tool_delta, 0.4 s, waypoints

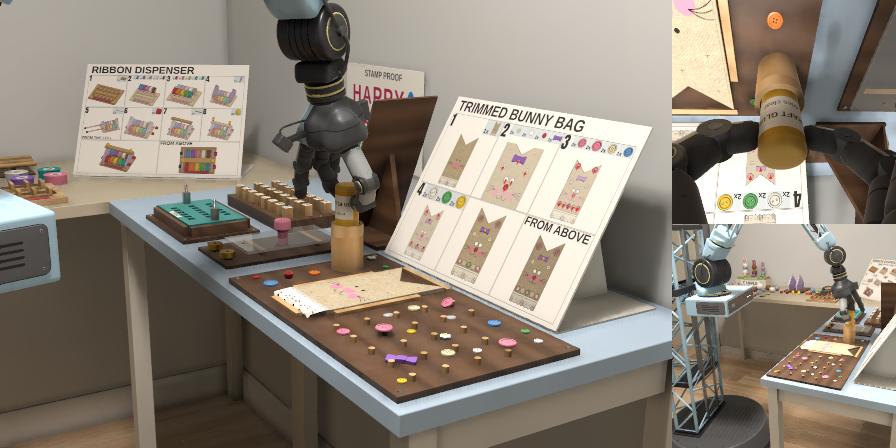R 19 318 1345, 19 96 20, -51 -8 86, 32, tips 0 -31 158, 30 106 171, 0 24 159, -30 106 171. Base. Camera 426, 0 26 97, 100 0 0

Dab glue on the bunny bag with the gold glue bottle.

R480501435500500500485t500507497i500490505m500488495r500490505 B500500500
